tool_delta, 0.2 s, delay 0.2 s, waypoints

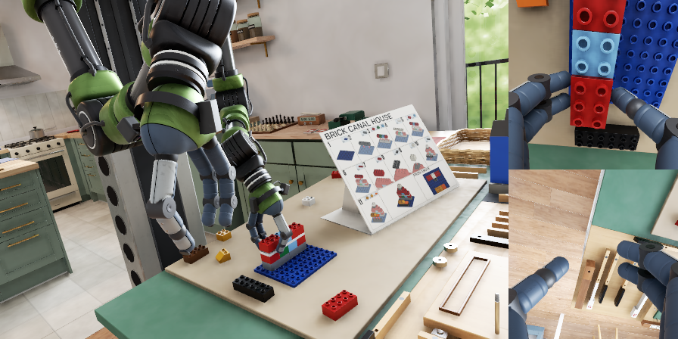R -85 151 375, 0 100 0, 41 0 91, 45, tips 0 -32 145, 12 30 146, -12 31 146. L -26 394 790, -3 100 5, 68 5 -73, 36, tips 0 25 144, 12 -28 147, -12 -28 146. Base. Camera 467, -4 25 97, 99 17 0

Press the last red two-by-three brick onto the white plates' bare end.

R500500500500500500499t500500499m500500500 L500498466500500500503t500502501i500500500 B500500500
